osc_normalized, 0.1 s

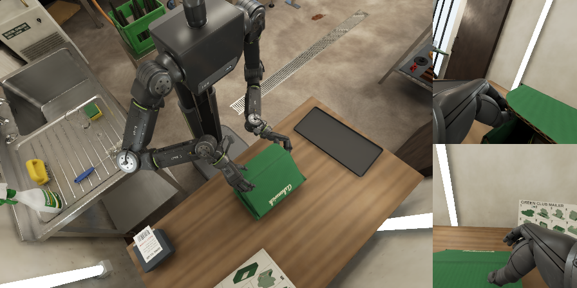R 460 -162 208, 37 50 -78, 89 -42 16, 60, tips 13 3 105, 17 76 106, 3 76 106, -11 76 103, -23 77 91. L 481 44 116, 83 -43 -37, -53 -82 -24, 0, tips 13 -30 104, 17 -44 106, 3 -40 103, -10 -45 101, -23 -39 92. Base. Camera 584 -332 945, -38 21 -90, 65 75 -10

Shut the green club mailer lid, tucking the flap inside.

[0.014, 0.138, -0.019, -0.059, 0.075, 0.105, -0.50, 0.000, 0.000, 0.000, 0.000, 0.000, 0.000, 0.000, 0.000, 0.000, 0.000, 0.000, 0.000, 0.000, 0.000, 0.000, 0.000, 0.000, 0.000, 0.000, 0.000, 0.000, 1.00, 0.000, 0.000, 0.000, 0.000, 0.000, 0.000, 0.000, 0.000, 0.000, 0.000, 0.000, 0.000, 0.000, 0.000, 0.000, 0.000, 0.000, 0.000]
